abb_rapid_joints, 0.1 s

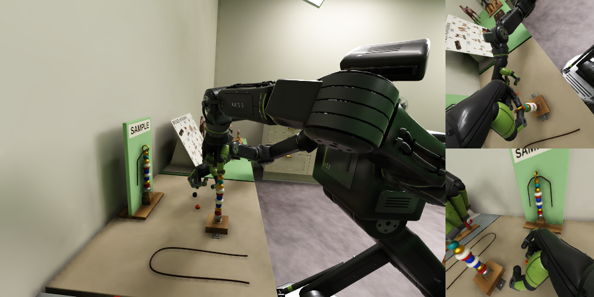R joints 42 44 -43 109 67 -49 57, 509 -69 76, -8 77 -64, 99 10 0, 25, tips 16 19 107, 16 75 108, 6 44 74, -10 40 66, -22 39 60. L joints 114 22 -104 86 123 -70 -31, 466 30 172, 0 28 -96, -1 96 28, 0, tips 18 -37 107, 19 -51 107, 7 -44 67, -10 -40 60, -21 -40 54. Torso joints 297. Base. Camera 494 584 408, -5 -96 -26, -100 4 6
T_ROB_R: MoveAbsJ [42.2,43.6,-42.5,108.6,67.2,-48.8,56.5], vmax, fine, tool0;
T_ROB_R: g_MoveTo 24.8;
T_ROB_R: Set_thumb [15.9,19.2,106.6];
T_ROB_R: Set_index [16.3,74.6,107.6];
T_ROB_R: Set_middle [6.0,43.5,74.1];
T_ROB_R: Set_ring [-10.1,40.5,66.0];
T_ROB_R: Set_little [-21.7,39.2,59.7];
T_ROB_L: MoveAbsJ [114.1,22.1,-103.7,85.5,122.7,-69.9,-31.0], vmax, fine, tool0;
T_ROB_L: g_MoveTo 0.0;
T_ROB_L: Set_thumb [18.1,-36.6,106.6];
T_ROB_L: Set_index [19.3,-51.4,106.8];
T_ROB_L: Set_middle [6.8,-43.6,67.3];
T_ROB_L: Set_ring [-9.7,-40.2,59.8];
T_ROB_L: Set_little [-21.3,-39.9,54.3];
Set_torso [296.6];
Set_base [0.0,0.0,0.0];

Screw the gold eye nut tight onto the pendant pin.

T_ROB_R: MoveAbsJ [42.1,43.6,-42.5,108.6,67.2,-48.7,56.5], vmax, fine, tool0;
T_ROB_R: g_MoveTo 25.0;
T_ROB_R: Set_thumb [15.8,19.3,106.6];
T_ROB_R: Set_index [16.4,75.4,107.7];
T_ROB_R: Set_middle [6.2,43.8,73.8];
T_ROB_R: Set_ring [-10.1,40.5,66.1];
T_ROB_R: Set_little [-21.5,39.3,59.7];
T_ROB_L: MoveAbsJ [109.0,18.3,-97.9,77.9,125.9,-82.0,-61.5], vmax, fine, tool0;
T_ROB_L: Set_thumb [19.0,-48.5,99.4];
T_ROB_L: Set_index [21.2,-43.0,101.6];
T_ROB_L: Set_middle [6.8,-43.6,64.2];
T_ROB_L: Set_ring [-9.7,-41.2,56.8];
T_ROB_L: Set_little [-21.3,-40.9,52.3];
Set_base [0.0,0.2,0.0];
